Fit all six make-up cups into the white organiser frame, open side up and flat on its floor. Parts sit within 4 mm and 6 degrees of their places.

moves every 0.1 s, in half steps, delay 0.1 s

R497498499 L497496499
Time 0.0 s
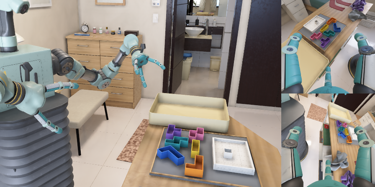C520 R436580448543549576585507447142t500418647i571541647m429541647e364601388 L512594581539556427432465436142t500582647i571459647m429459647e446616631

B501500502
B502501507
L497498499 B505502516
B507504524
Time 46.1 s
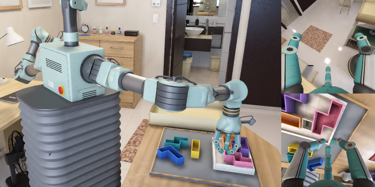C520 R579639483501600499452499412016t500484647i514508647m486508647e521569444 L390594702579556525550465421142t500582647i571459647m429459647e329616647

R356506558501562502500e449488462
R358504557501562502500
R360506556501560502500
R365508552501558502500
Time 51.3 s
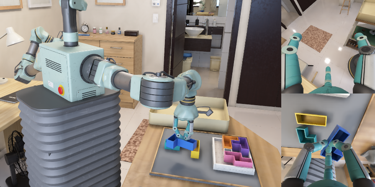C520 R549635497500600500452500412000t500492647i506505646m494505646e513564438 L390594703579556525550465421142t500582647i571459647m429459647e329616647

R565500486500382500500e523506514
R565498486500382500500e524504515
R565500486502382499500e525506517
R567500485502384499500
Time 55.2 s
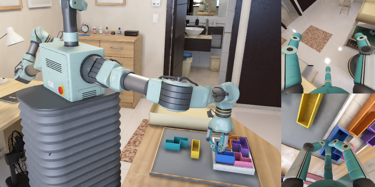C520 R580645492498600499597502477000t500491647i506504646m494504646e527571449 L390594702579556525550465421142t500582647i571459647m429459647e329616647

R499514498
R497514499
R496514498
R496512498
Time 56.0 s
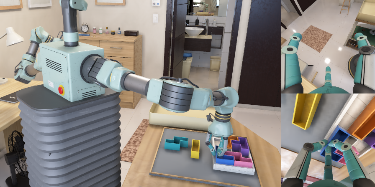C520 R580649492498600499597502477000t500491647i506504646m494504646e527572449 L390594702579556525550465421142t500582647i571459647m429459647e329616647

hold
Rt500511494i489492492m511492492
R499496498t500503499i497498499m503498499
R499494498t500499500i501500500m499500500
R499492498t500498500i502501500m498501500
R499482498t500497499i503501499m497501499
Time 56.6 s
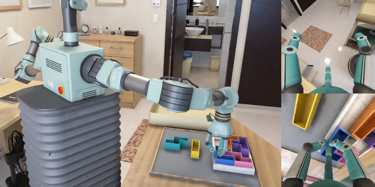C520 R580649492498600499597502477004t500489647i507506647m493506647e527572449 L390594702579556525550465421142t500582647i571459647m429459647e329616647

R496466501501500497500t500495499i505502499m495502499
R487446509t500495500i506502500m493502500
R472436523501500494500t500497500m495502501
R442450550m497501501
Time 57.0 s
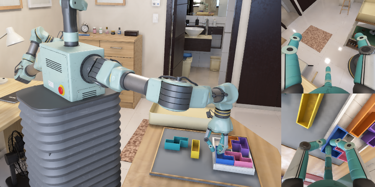C520 R579644492499600500597501477014t500484647i512508646m488508646e527571449 L390594702579556525550465421142t500582647i571459647m429459647e329616647

R415476575
R400502589500500500500
R403516585
R427524564
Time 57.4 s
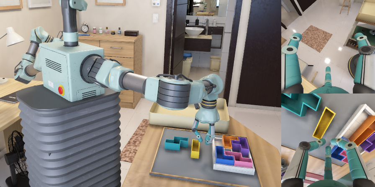C520 R565640505501600500597499477016t500484647i514508646m486508647e526570448 L390594703579556525550465421142t500582647i571459647m429459647e329616647

R452526541
R476520518
hold
hold
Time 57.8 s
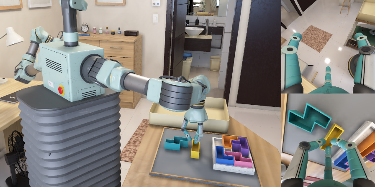C520 R559644511500600499597499477016t500484647i514508646m486508647e527571449 L390594703579556525550465421142t500582647i571459647m429459647e329616647

R497500499
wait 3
R499506498
R501516497
R501528497
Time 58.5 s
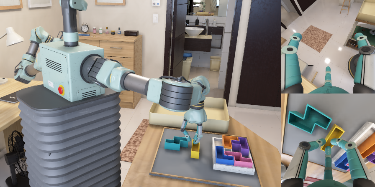C520 R559644511500600500597500477016t500484647i514508646m486508647e527572449 L390594703579556525550465421142t500582647i571459647m429459647e329616647

R501534497
R499534498
R499528498
hold
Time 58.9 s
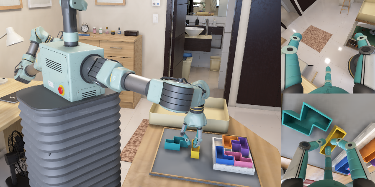C520 R559650511500600500597500477016t500484647i514508646m486508647e528573450 L390594703579556525550465421142t500582647i571459647m429459647e329616647

R499508498
hold
hold
hold
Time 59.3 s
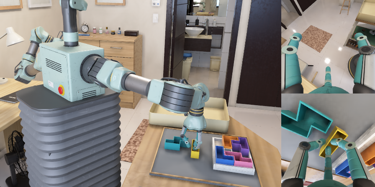C520 R559652511500600500597500477016t500484647i514508646m486508647e529573450 L390594703579556525550465421142t500582647i571459647m429459647e329616647

Rt500504500i497498500m504498500
Rt500505500i496497500m504497500
Rt500505500m504497500
Rt500505500i496497500m505497500
Rt500503500i496497500m505497500
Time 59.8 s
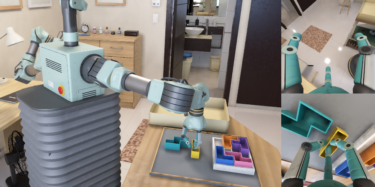C520 R559652511500600500597500477008t500488647i511506647m489506647e529573450 L390594703579556525550465421142t500582647i571459647m429459647e329616647

Rt500500499i495497500m501499500
Rt500499499i494497499
Rt500505498i496497497m505496497
Rt500512495i491494493m513492492
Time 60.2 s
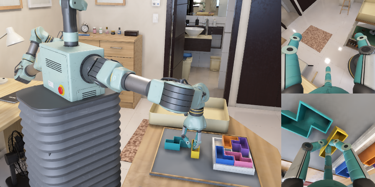C520 R559652511500600500597500477004t500488647i507504647m491505647e529573450 L390594703579556525550465421142t500582647i571459647m429459647e329616647

Rt500517492i486491489m519489488
R499496498t500517491i483489488m519488487
R499482498
R499462498m517487487
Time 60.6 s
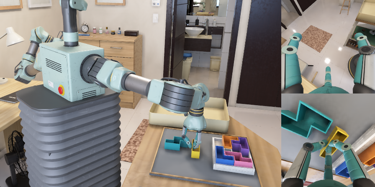C520 R559652511500600500597500477000t500491646i506505646m494505646e529573450 L390594703579556525550465421142t500582647i571459647m429459647e329616647

R503430501i484488488
R514408503
R552412514
R595432524
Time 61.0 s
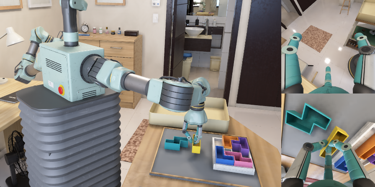C520 R560641511501600500597499477000t500491646i506504646m494505646e528572450 L390594702579556525550465421142t500582647i571459647m429459647e329616647

R628462536501500502500e566550572
R638488539e570548586
R608510530e555534574
R570524519e537524553
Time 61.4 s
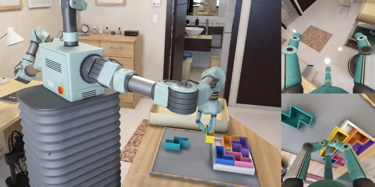C520 R579636516499600501597501477000t500491646i506504646m494505646e538579461 L391594703579556525550465421142t500582647i571459647m429459647e329616647

R532522505e516514525
Re508508512
Ri485488488m516486487
hold
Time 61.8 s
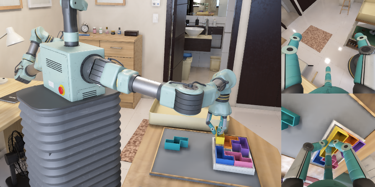C520 R586639517499600500597501477000t500491646i506504646m494505646e540581464 L390594702579556525550465421142t500582647i571459647m429459647e329616647

hold
hold
R497500499
R497502499497502499500i486487489
R497506499
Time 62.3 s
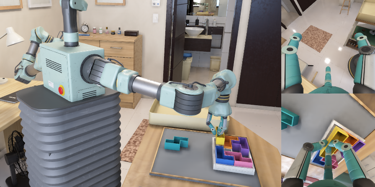C520 R586639518500600500597500477000t500491647i506504646m494504646e540581464 L390594703579556525550465421142t500582647i571459647m429459647e329616647

R500510500
R500512500
R499514498
R499514498
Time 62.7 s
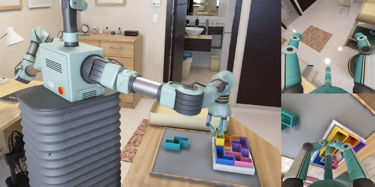C520 R586641518500600499597500476000t500491647i506504646m494504646e540581465 L390594703579556525550465421142t500582647i571459647m429459647e329616647

R499514498
R499514498
R501512497
R501512497
